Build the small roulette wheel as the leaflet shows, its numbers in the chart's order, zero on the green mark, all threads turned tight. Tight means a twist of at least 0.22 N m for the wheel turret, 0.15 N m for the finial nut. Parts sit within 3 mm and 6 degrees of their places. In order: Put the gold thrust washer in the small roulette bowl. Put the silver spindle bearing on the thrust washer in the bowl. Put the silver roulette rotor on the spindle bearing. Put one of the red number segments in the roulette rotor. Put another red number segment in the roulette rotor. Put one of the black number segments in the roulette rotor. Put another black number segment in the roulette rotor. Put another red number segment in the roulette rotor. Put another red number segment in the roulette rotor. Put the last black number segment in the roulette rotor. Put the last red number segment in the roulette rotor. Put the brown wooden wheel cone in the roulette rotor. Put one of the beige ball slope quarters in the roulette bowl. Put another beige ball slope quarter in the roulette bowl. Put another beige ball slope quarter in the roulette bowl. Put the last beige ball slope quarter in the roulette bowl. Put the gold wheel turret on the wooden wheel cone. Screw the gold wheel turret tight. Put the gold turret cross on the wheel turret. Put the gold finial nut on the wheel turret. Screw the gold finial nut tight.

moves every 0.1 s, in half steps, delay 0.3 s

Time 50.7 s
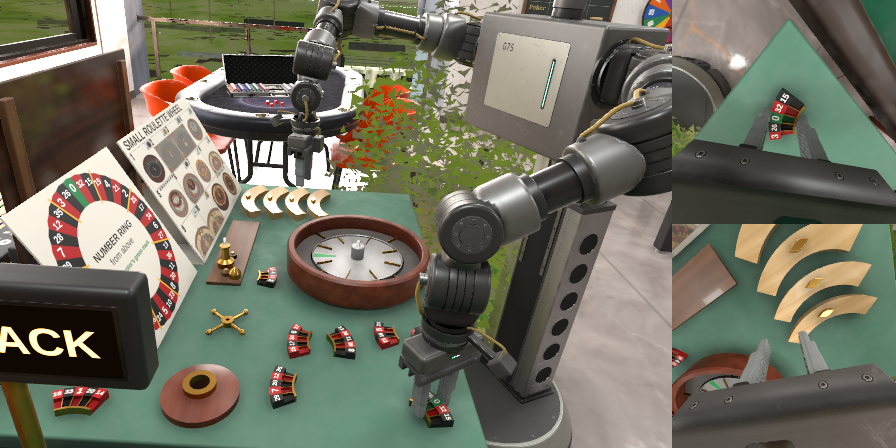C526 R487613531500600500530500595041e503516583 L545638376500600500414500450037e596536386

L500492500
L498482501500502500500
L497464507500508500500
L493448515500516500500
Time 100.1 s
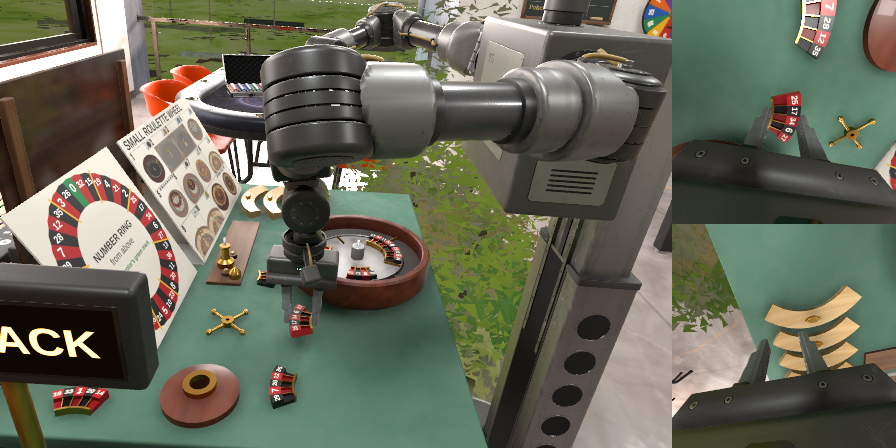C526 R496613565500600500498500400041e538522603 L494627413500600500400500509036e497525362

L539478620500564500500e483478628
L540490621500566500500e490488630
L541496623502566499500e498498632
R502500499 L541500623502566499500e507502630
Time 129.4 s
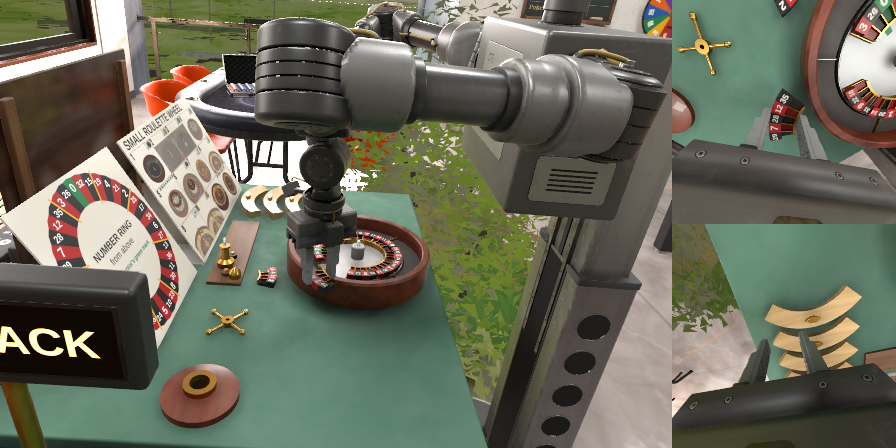C526 R496613565500600500498500400041e538522603 L501617427500600500586500551036e494522374

L519504572500476500500e501488580
L513508552501484502500e501504553
L509518533503490500500e502516533
L503520515e500518514
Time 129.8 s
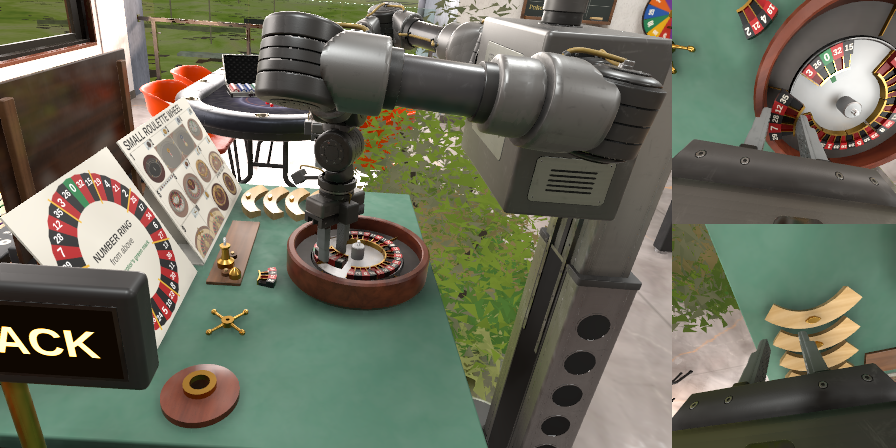C526 R496613565500600500498500400041e538522603 L507618451500600499570500571036e491522397

L501518504500498500500
L500512500
hold
hold
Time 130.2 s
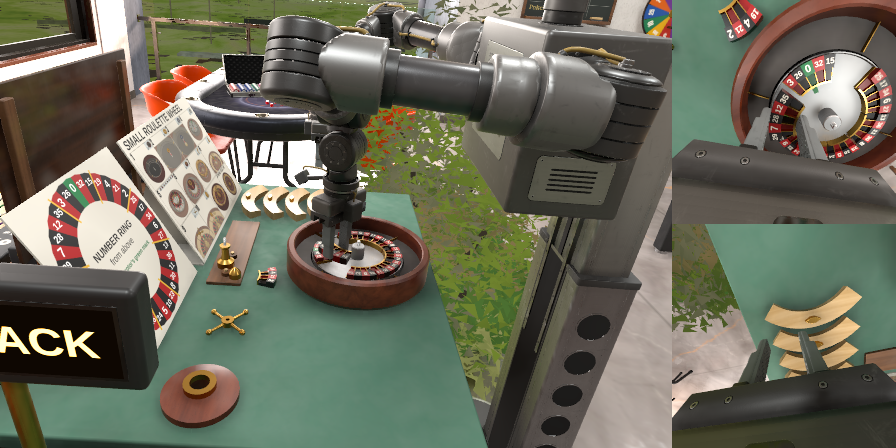C526 R496613565500600500498500400041e538522603 L508621457500600500566500575036e492524406

hold
L498506497
L497516495
L497522495500498500500
L498520497
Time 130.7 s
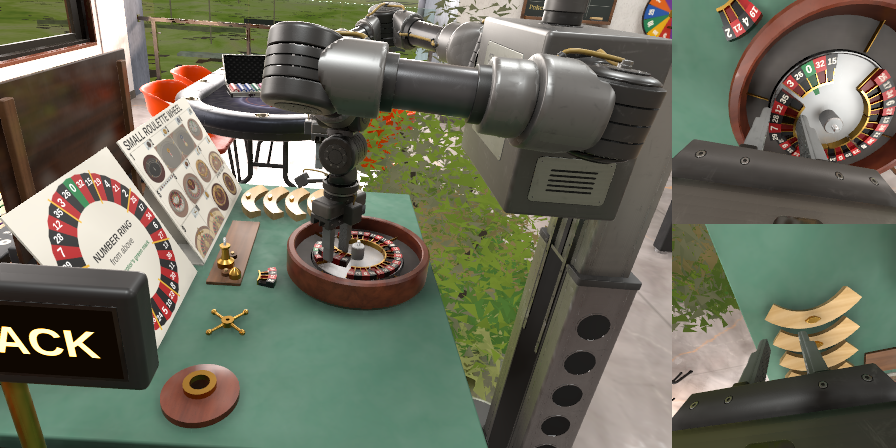C526 R496613565500600499498499400041e538522603 L508622457500600500565500576036e492525406

L499516498
L500512500
L502508503
L503506505
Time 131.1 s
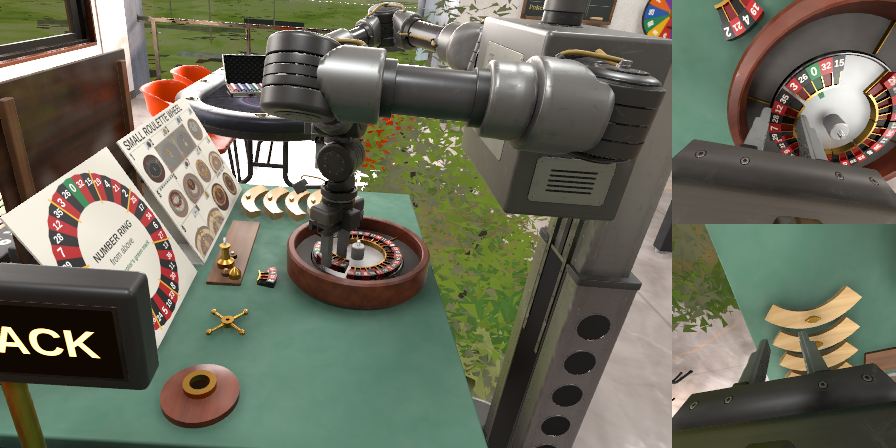C526 R496613565500600499498499400041e538522603 L508626456500600500565500576036e492528406

L502504503
L500504500
L499504498
L500504497
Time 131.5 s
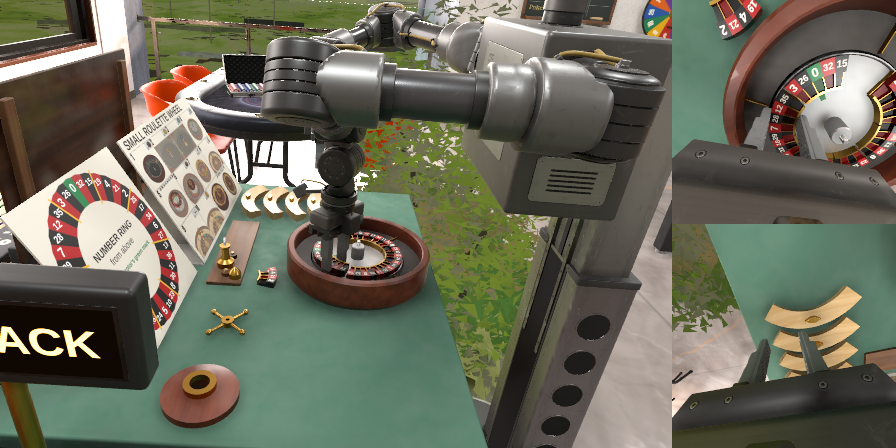C526 R496613565500600500498500400041e538522603 L508628457500600500565500576036e492530406

hold
hold
hold
L499502498500500500513
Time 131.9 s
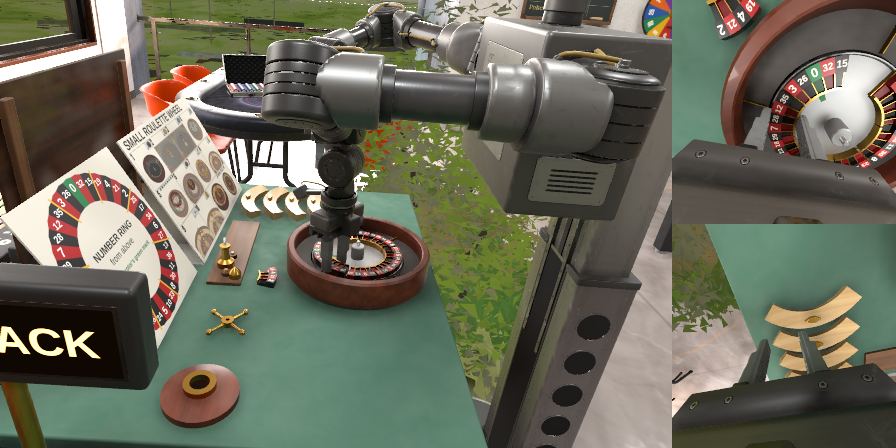C526 R496613565500600499498499400041e538522603 L508629457500600500565500576036e492530406

hold
hold
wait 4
L500500500
hold
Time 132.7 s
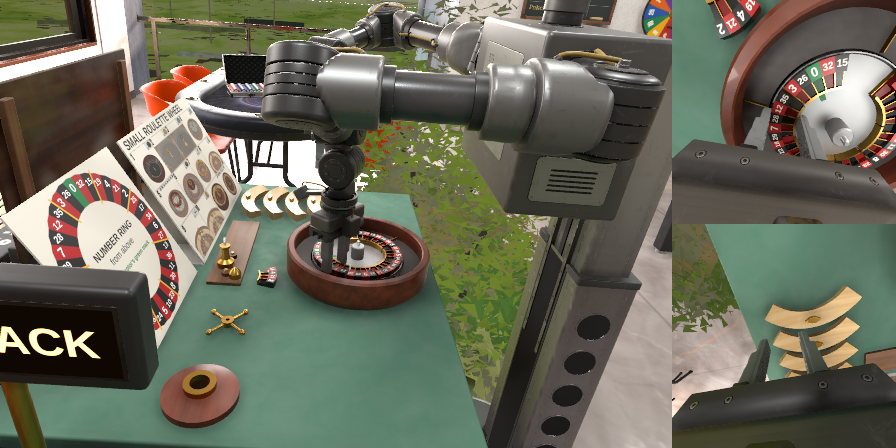C526 R496613565500600499498499400041e538522603 L508629457500600500565500576039e492530406

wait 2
L500492500
L500482500
L497464500500502500500
L491454501500506500500
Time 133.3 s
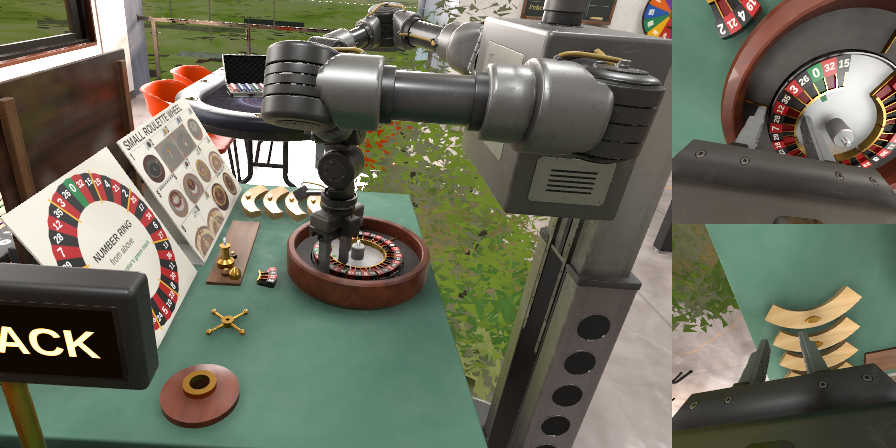C526 R496613565500600499498499400041e538522603 L508629457500600500565500576049e492530406

L474454501500518500500
L454464501500532500500
L427476501500550500500
L410484501500564500500e503470498
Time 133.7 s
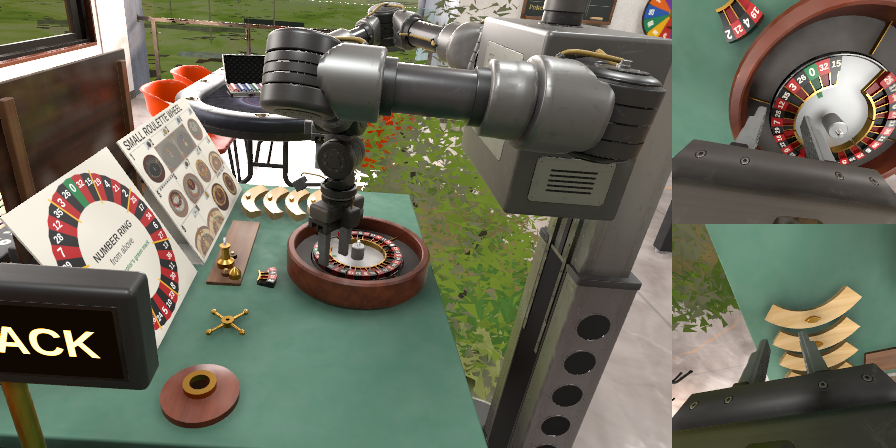C526 R496613565500600499498499400041e538522603 L507623457500600500566500575049e492526405

L399488503500570500500e503472505
L402490504500568500500e504478512
L416498503500560500500e503490518
L437510501500548500500e502498520
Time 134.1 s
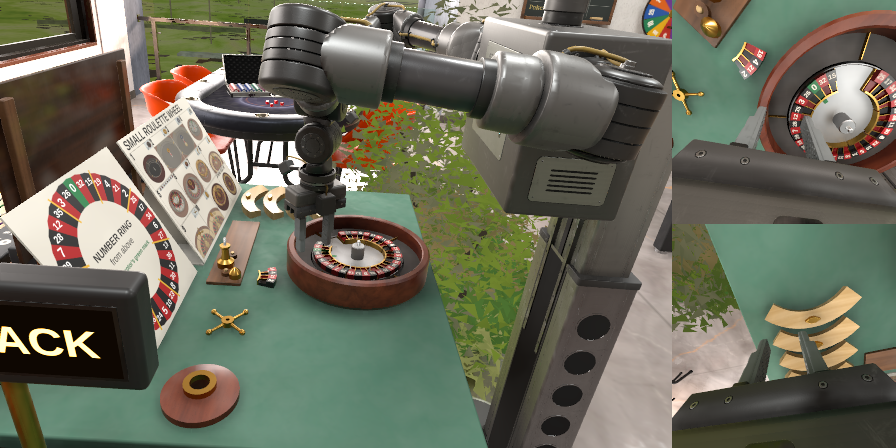C526 R496613565500600500498500400041e538522603 L497618457500600500583500556049e492519403

L458528500501530502500e500514517
L478540501501516502500e498528511
L493544500
L497540500500502500500
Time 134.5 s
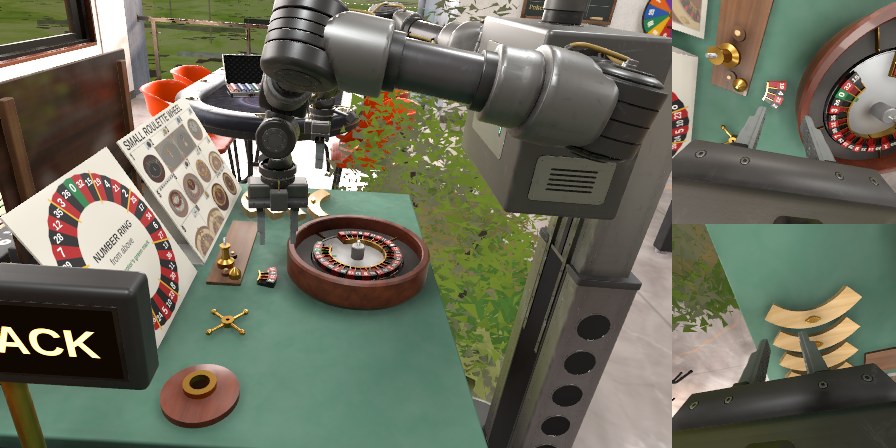C526 R496613565500600500498499400041e538522603 L478617458501600500599499513049e493517407

L500528500
L500518500
hold
L502502499
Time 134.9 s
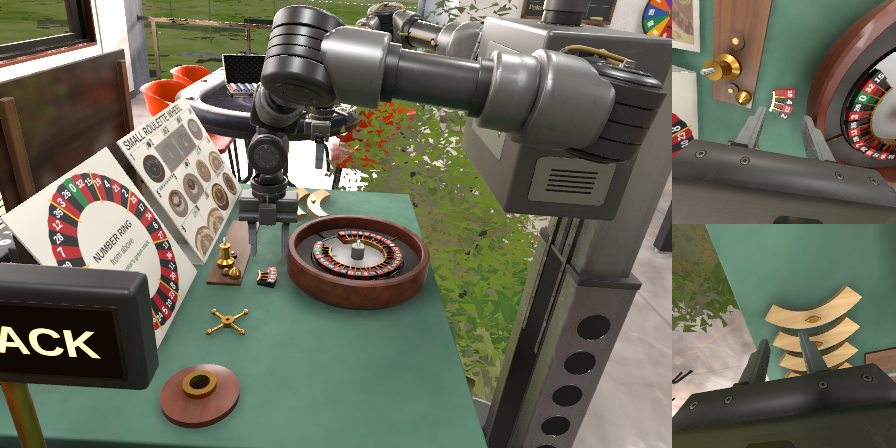C526 R496613565500600500498500400041e538522603 L475624458500600500600500506049e492522409

hold
hold
L500500500
L500504500
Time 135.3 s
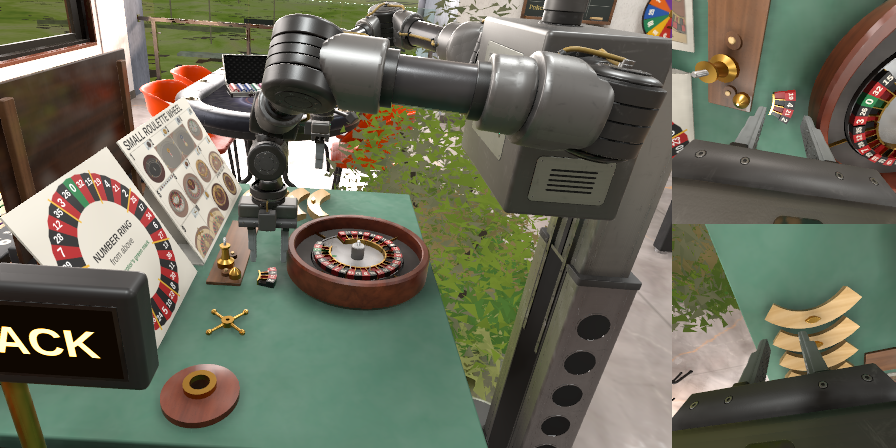C526 R496613565500600499498499400041e538522603 L475627458500600500600500506049e492524409

L500508500
L499520498
L496532498
L496538498
L497536500
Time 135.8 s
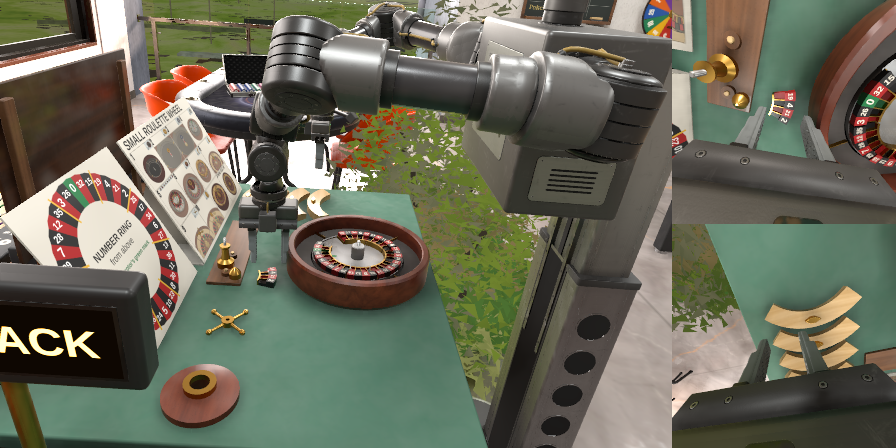C526 R496613565500600499498499400041e538522603 L475628458500600500600500506049e492525409

L500528500
L502520499
L502512499
hold
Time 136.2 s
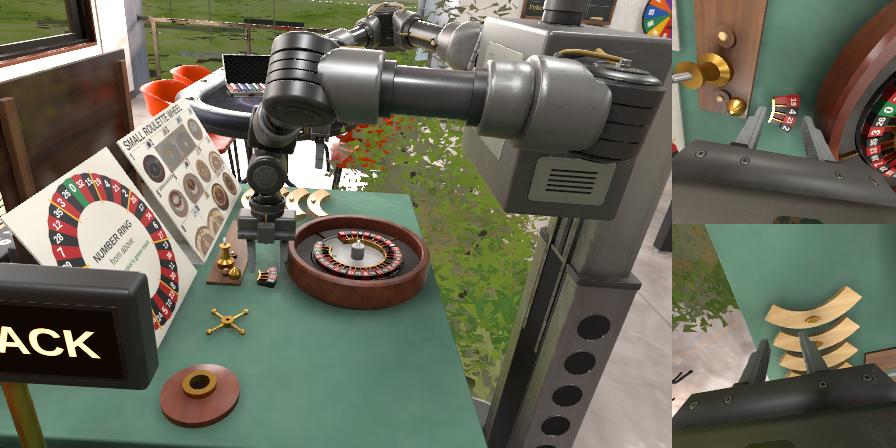C526 R496613565500600500498500400041e538522603 L474634458500600500600500506049e492530410

hold
hold
L500498500500500500460
L500498500500500500460
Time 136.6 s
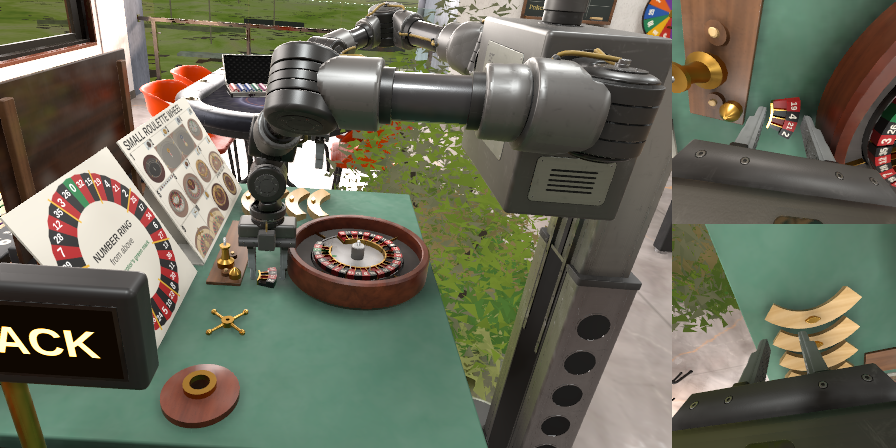C526 R496613565500600499498499400041e538522603 L474638457500600500600500506049e492532411

L500500500500500500460
hold
L500500500500500500463
hold
L500496500
L500488500
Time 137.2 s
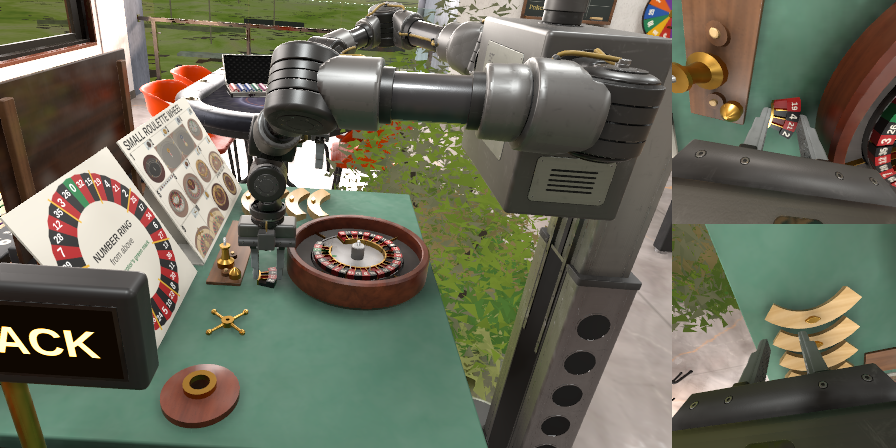C526 R496613565500600500498499400041e538522603 L474638457500600500600500506036e492532411

L500472500
L502454499
L502438499
L502428499500498500500
L505432504500490500500
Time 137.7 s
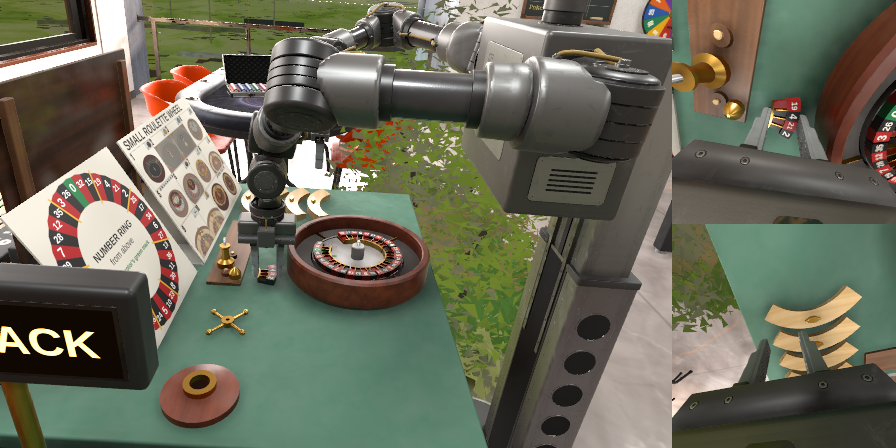C526 R496613565500600499498499400041e538522603 L474635458500600500600500506036e492530410

L511446509500476500500
L519464516500460500500
L528480522500446500500
L535492529500428500500
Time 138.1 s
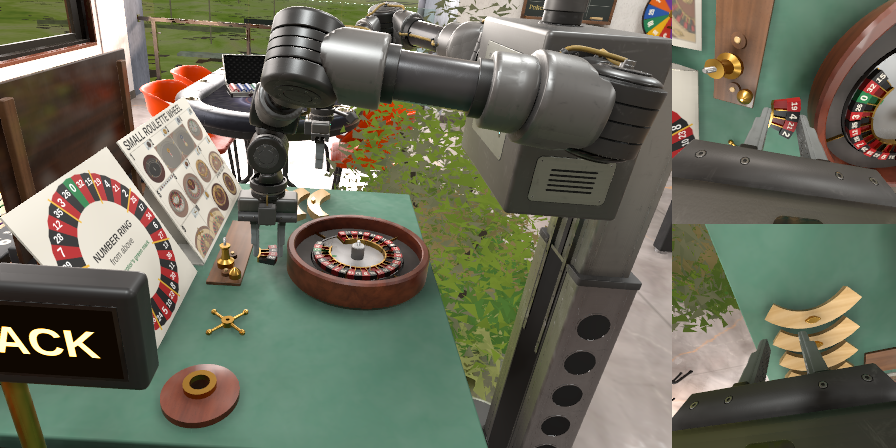C526 R496613565500600499498499400041e538522603 L474622458500600500600500508036e492521408

L544498535500412500500
L548500540500402500500
L552500542500396500500e504510534
L551500544500394500500e507500541
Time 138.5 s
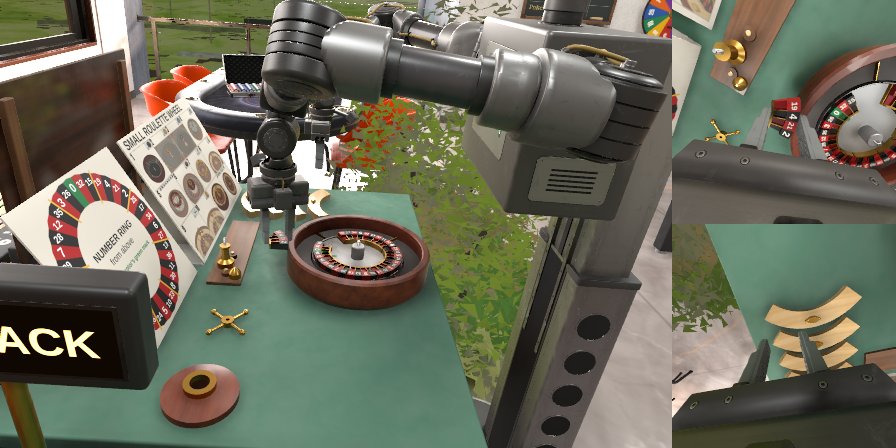C526 R496613565500600499498499400041e538522603 L478617461500600500593500536036e492520409

L553500543500392500500e510492545
L553500543502392499500e509502540
L552498542502392499500e511500543
L550500538502398499500e512500541
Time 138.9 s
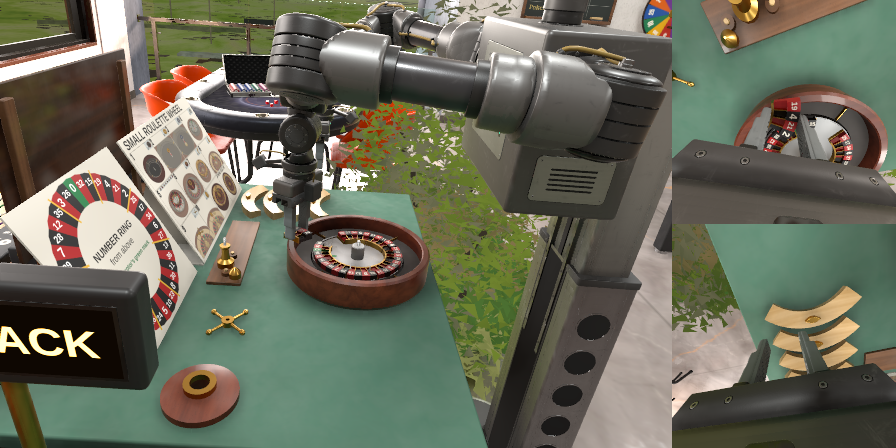C526 R496613565500600500498500400041e538522603 L489617470499600500543500590036e493523415

L546502536500406500500
L539502531500420500500e510510532
L531502527500434500500e512498533
L523510518500452500500e510498527
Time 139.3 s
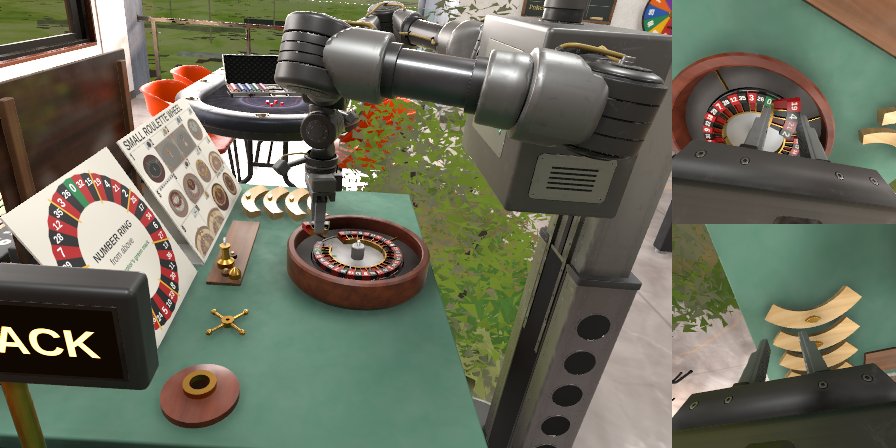C526 R496613565500600499498499400041e538521603 L498617477500600500481500598036e495523423

L515520511502468499500
L508526504502484499500
L501520502500494500500
L500512500
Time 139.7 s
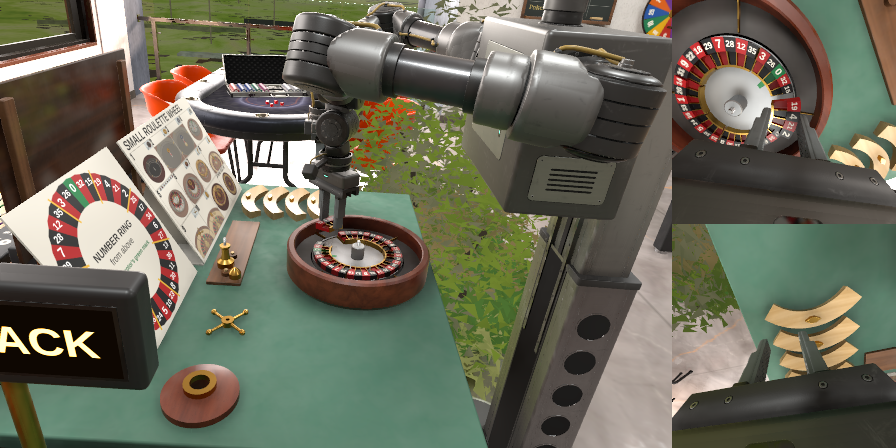C526 R496613565500600499498499400041e538521603 L506618484499600500432500573036e497523430

hold
hold
hold
hold
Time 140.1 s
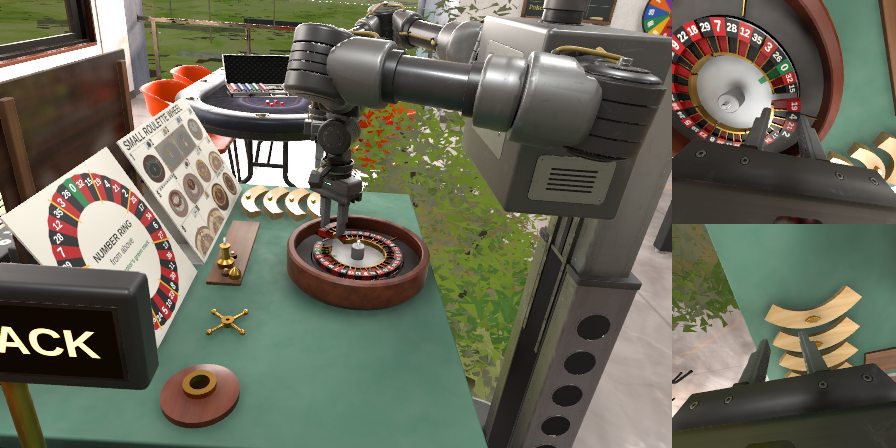C526 R496613565500600500498500400041e538522603 L507622484500600500427500568036e498527431

L498508501
L497514502
L500520503
L500518503500502500500
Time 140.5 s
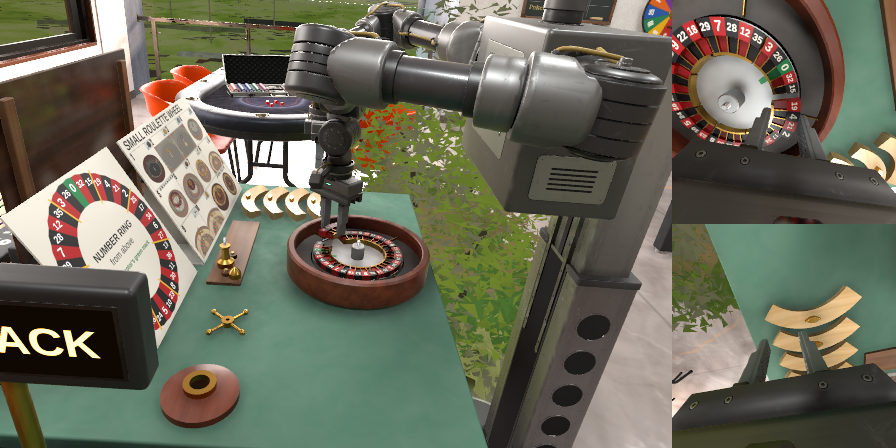C526 R496613565500600500498500400041e538522603 L507622484500600500427500568036e498527431

L500516500
L499512498
L502508496
L504506495
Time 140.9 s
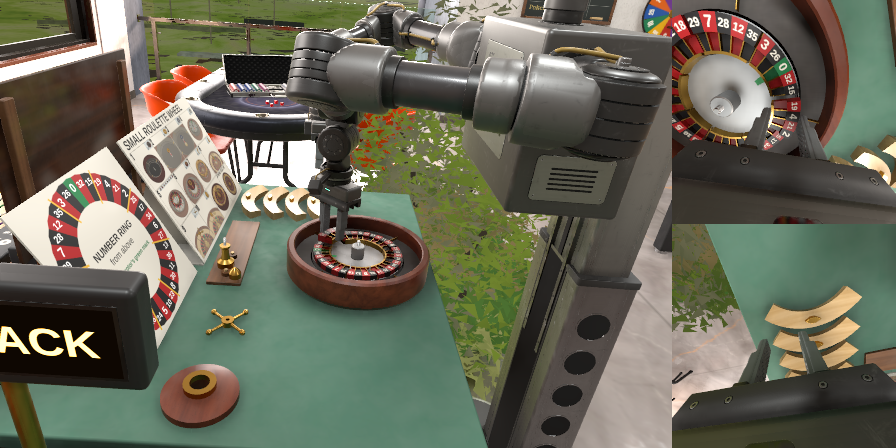C526 R496613565500600499498499400041e538522603 L507626485500600500427500569036e498529431

L503506498
hold
L500504500
L500504500
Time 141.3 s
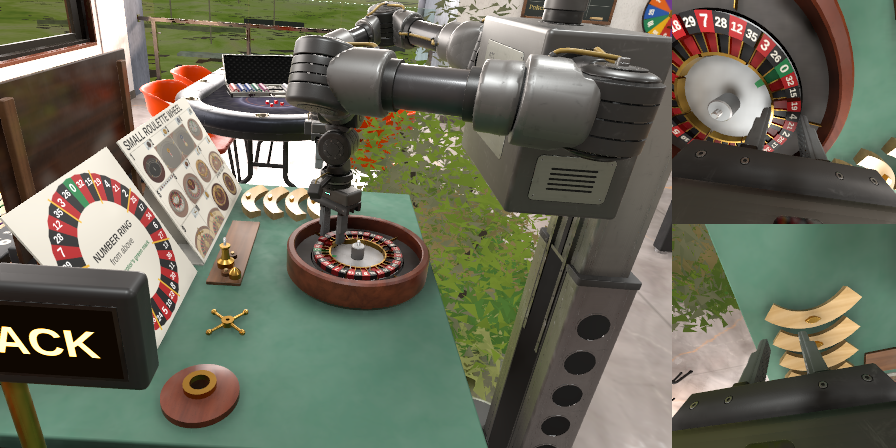C526 R496613565500600499498499400041e538522603 L507628484500600500428500569036e498531431

hold
L500500500
hold
hold
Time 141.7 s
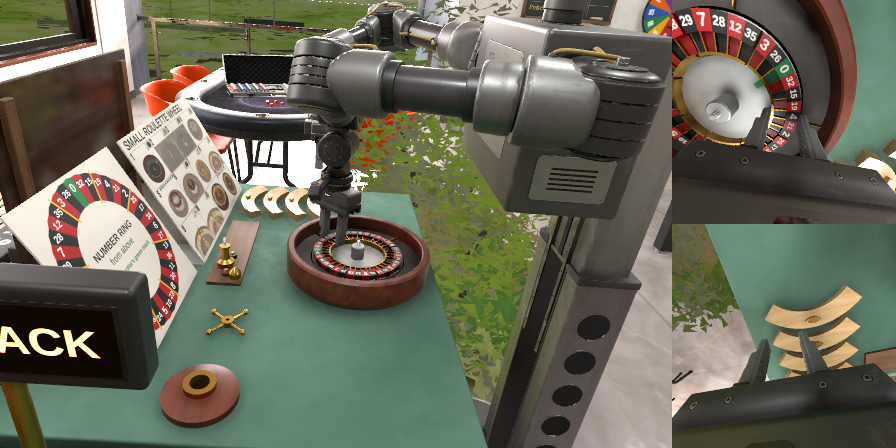C526 R496613565500600499498499400041e538522603 L507629485500600500428500569036e498532431

L500500500500500500513
hold
hold
hold
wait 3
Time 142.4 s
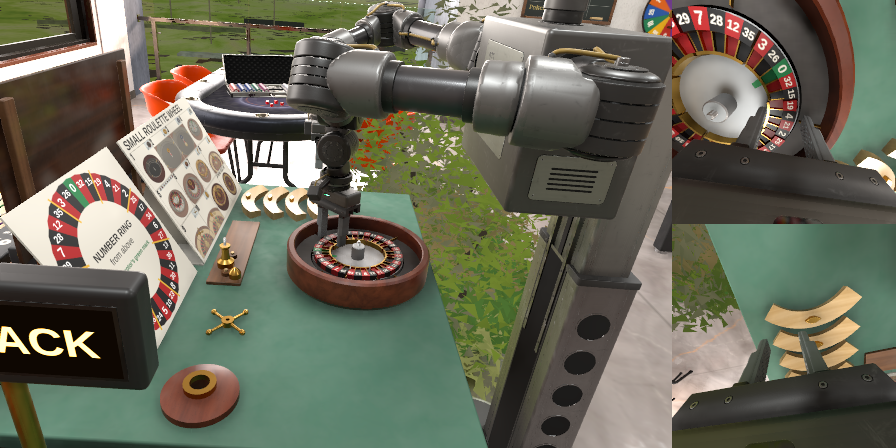C526 R496613565500600499498499400041e538522603 L507629485500600500428500569049e498532432

hold
L498500501
L497500502
L497498502
L497498502
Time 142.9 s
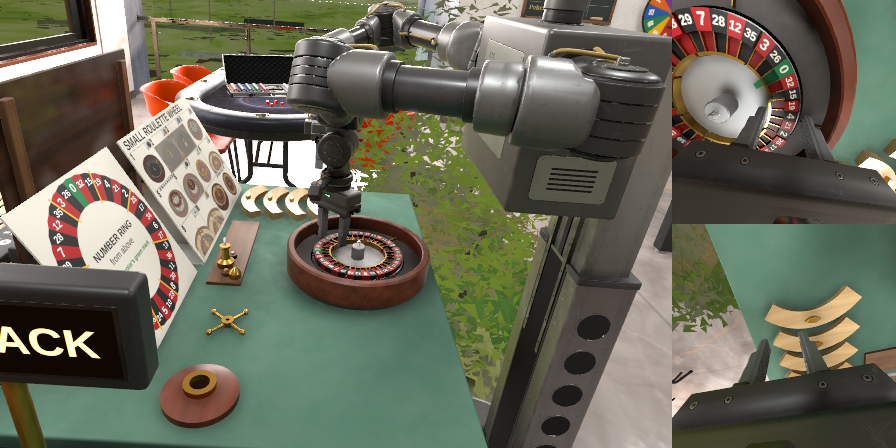C526 R496613565500600499498499400041e538522603 L507629485500600500428500569049e498532432

L497500502
hold
L498500501
hold
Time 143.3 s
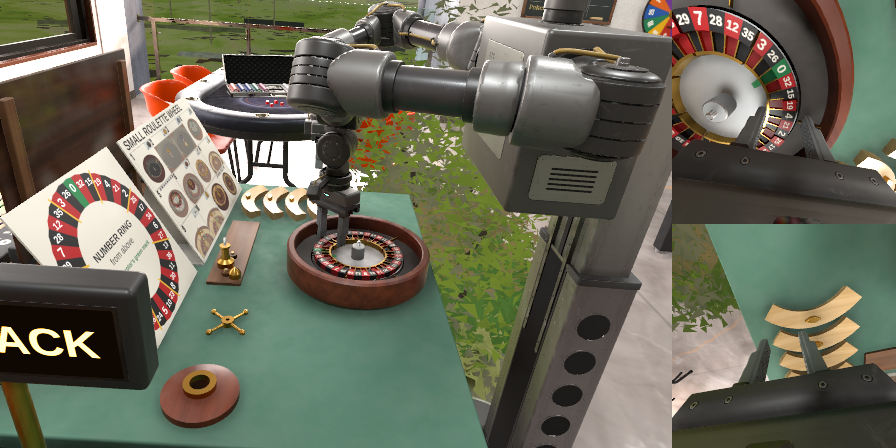C526 R496613565500600500498499400041e538522603 L506629485500600500428500569049e498532432

L502500499
L503500498
L503500498
hold
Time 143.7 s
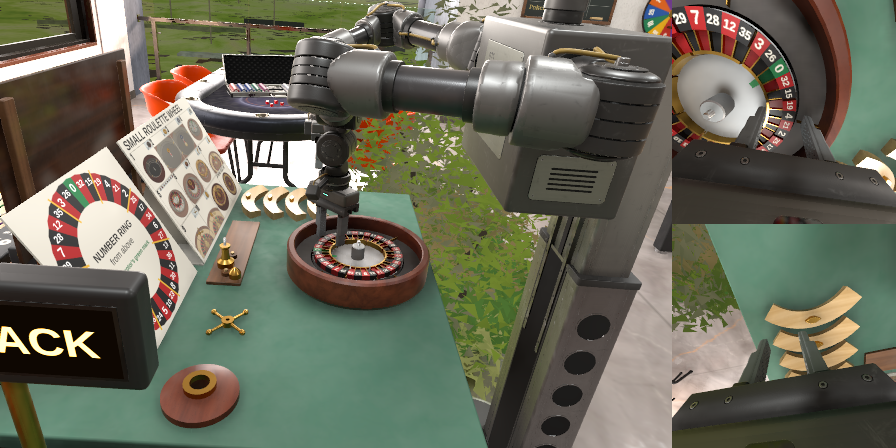C526 R496613565500600499498499400041e538522603 L506629485500600500428500569049e498532432

hold
L502492499500500500517
L502482499
L499470498
L497464492
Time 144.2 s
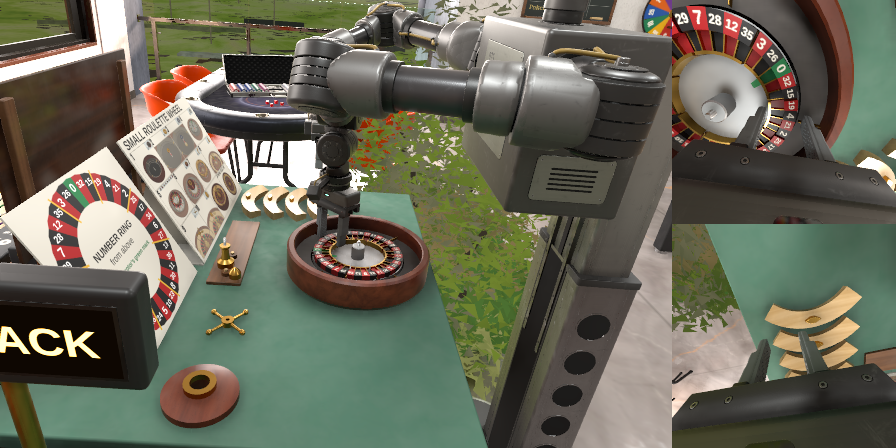C526 R496613565500600499498499400041e538522603 L506629485500600500428500569049e498532432

L491466477500498500500
L483474458
L472482434500496500500
L463488413500494500500
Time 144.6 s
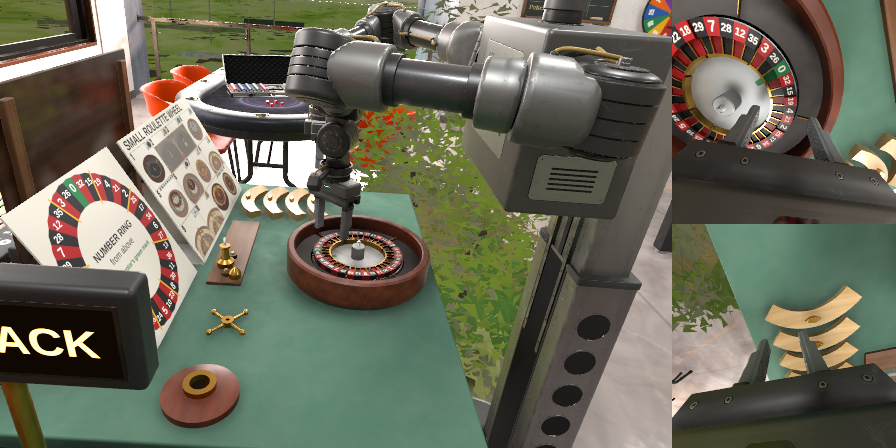C526 R496613565500600499498499400041e538522603 L506624485500600500428500569066e498528431

L454492395500494500500e477482396
L450496381500494500500e483482387
L448498375500492500500
L447500373499492498500
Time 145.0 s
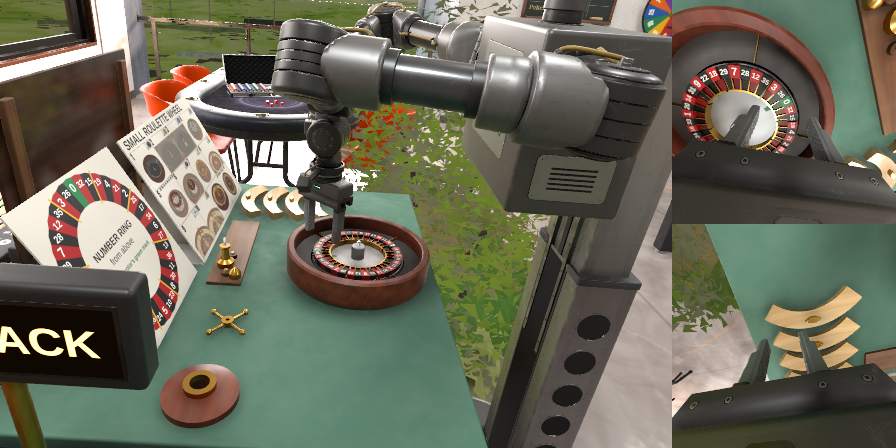C526 R496613565500600499498499400041e538522603 L500620471499600500425500566066e494525419

L444500373499492498500
L447502373500494500500
L447502373500494500500e517488390
L447502373500494500500
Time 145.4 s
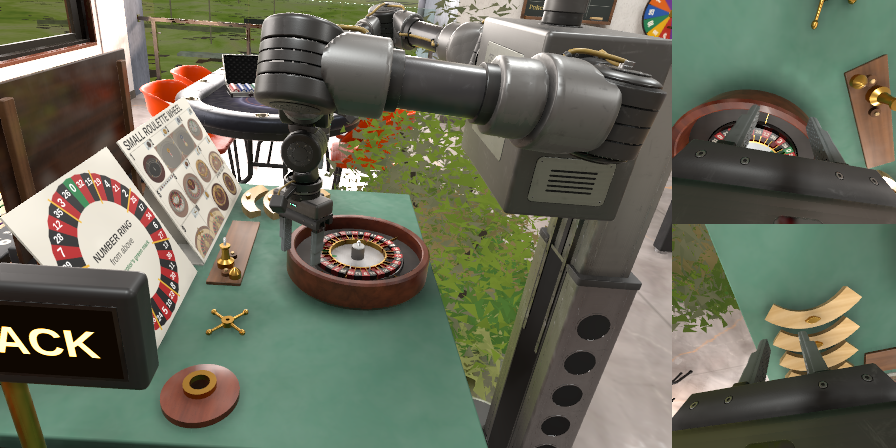C526 R496613565500600499498499400041e538522603 L490619446500600500422500563066e491522395

L445500375500492500500
L448500375500492500500
L446500376500492500500
L447500378498492501500
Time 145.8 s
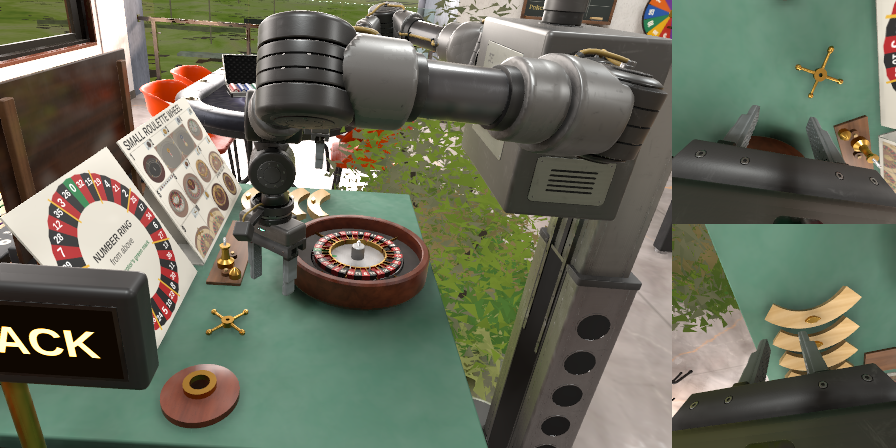C526 R496613565500600499498499400041e538522603 L479620421500600500420500559066e494521373

L450502386498494501500e527494444
L458502400498494501500
L465500417
L474500435500496500500
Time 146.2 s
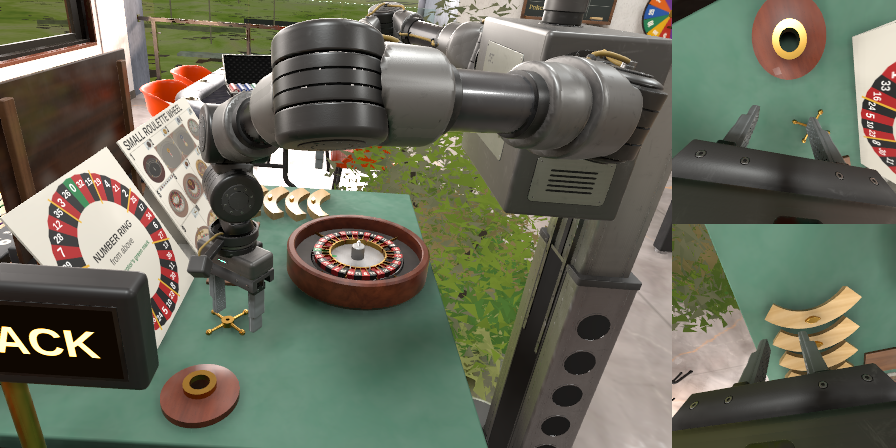C526 R496613565500600500498499400041e538522603 L468620397500600500416500555066e500521356

L480506455
L489514474500498500500
L495516489
L498512497
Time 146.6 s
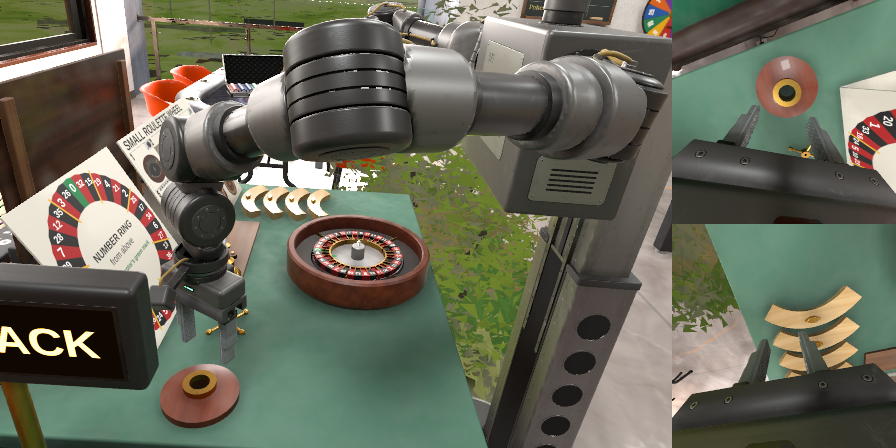C526 R496613565500600500498500400041e538522603 L462620381500600500415500552066e504521349

L500506500
hold
L500500500
hold
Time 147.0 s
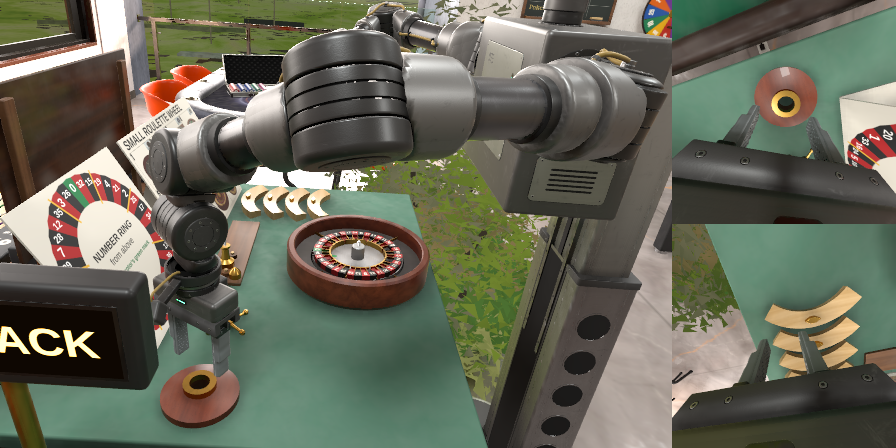C526 R496613565500600500498499400041e538522603 L460623379500600500415500552066e504522348

hold
L500506500
L499514498
L496528498
L496538498
L496540498
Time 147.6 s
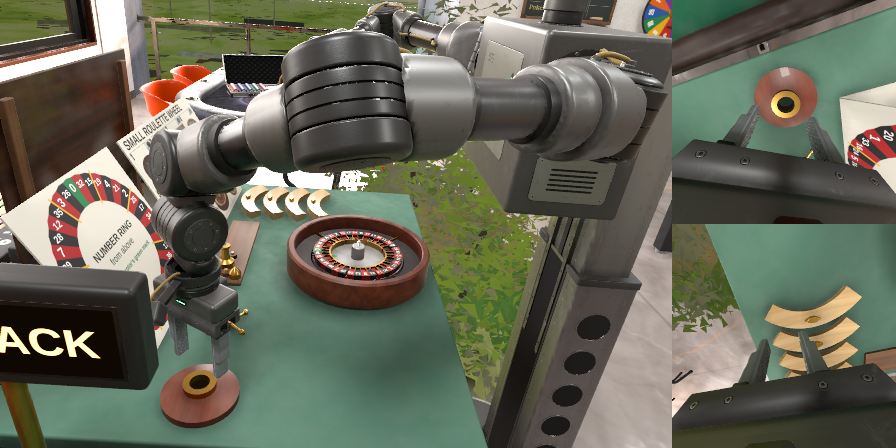C526 R496613565500600500498500400041e538522603 L460623379500600500415500552066e504523348

L496536498
L499526498
L500518500
hold
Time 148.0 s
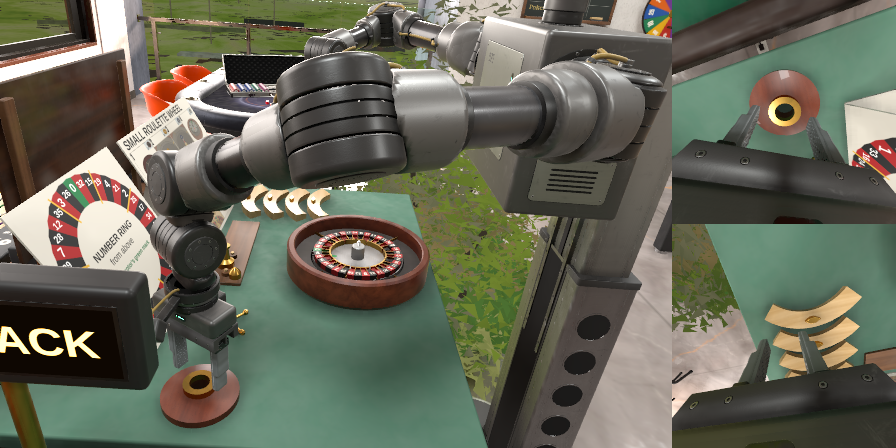C526 R496613565500600500498500400041e538522603 L460630378500600500415500552066e503527350

hold
hold
L502500499500500500460
L502500499500500500460
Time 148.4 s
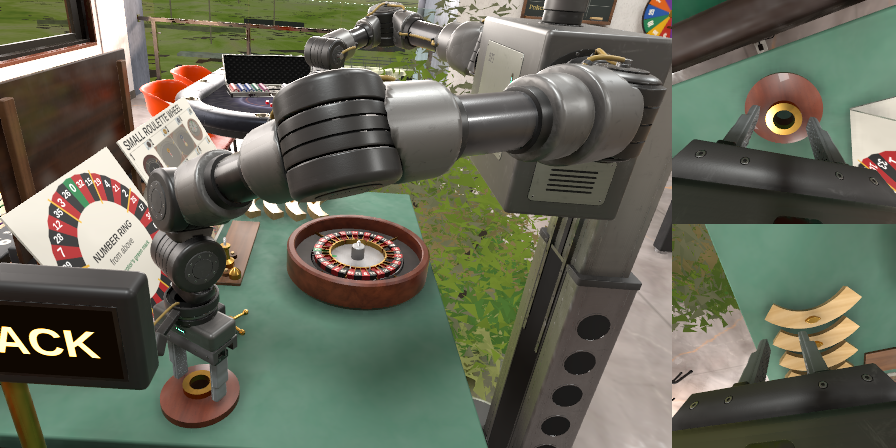C526 R496613565500600500498500400041e538522603 L459634378500600500415500552066e503530351

L500500500500500500460
L500500500500500500460
L500498500500500500490
L500490500500500500490
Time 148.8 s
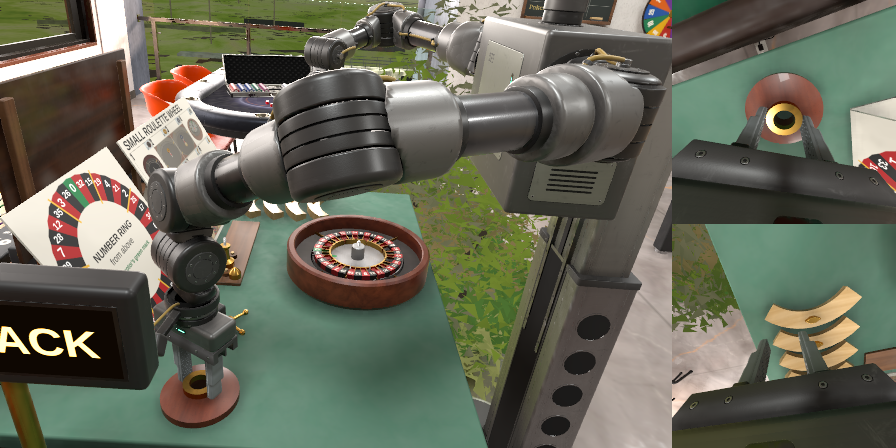C526 R496613565500600500498499400041e538522603 L459634378500600500415500552047e503530350

L501480502500500500490
L505460507e504470495
L509442513e505456494
L522426531
L536422553
